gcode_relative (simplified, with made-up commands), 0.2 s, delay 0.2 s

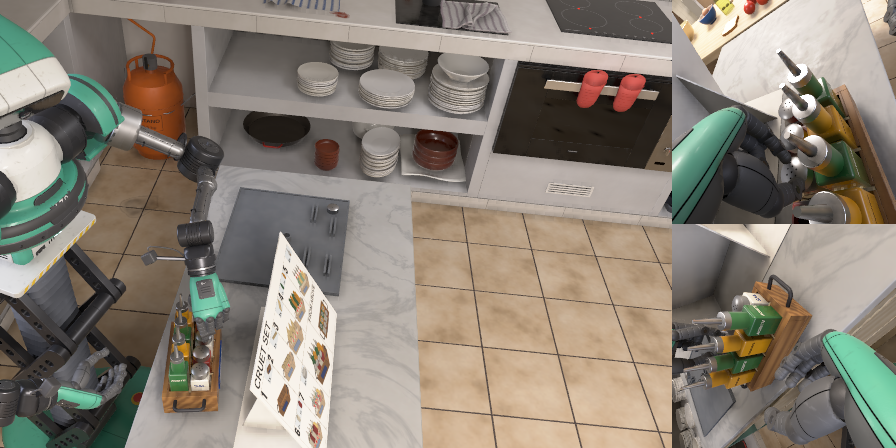R 322 -194 139, -2 100 -7, 68 -4 -73, 30, tips 15 24 125, 21 70 125, 4 69 125, -12 70 122, -28 72 109. L 447 -40 119, 1 0 -100, -63 77 -1, 9, tips 19 -29 124, 16 -62 125, 7 -44 66, -10 -41 59, -21 -41 54. Base. Camera 917 -818 1232, -19 73 -66, 94 32 9

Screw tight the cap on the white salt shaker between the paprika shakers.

T1 G91 G1 X0.0 Y0.0 Z0.0 A0.0 B0.0 C0.0 S30.3
T2 G91 G1 X-0.2 Y0.1 Z5.1 A0.0 B0.0 C0.0 S6.4
T2 M100 (thumb) 2.0 4.8 1.0
T2 M100 (index) 0.4 -2.5 1.1
